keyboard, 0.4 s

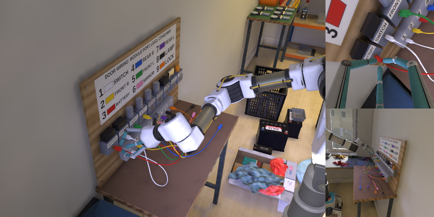R -151 802 874, -68 64 36, 57 77 -30, 20, tips 0 -16 200, 14 9 199, -14 8 199. Base. Camera 1025, 0 58 82, 100 0 0

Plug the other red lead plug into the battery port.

> d2 f6 w2 x12 thumb 0 7 0 index -5 -3 0 middle 5 -3 0
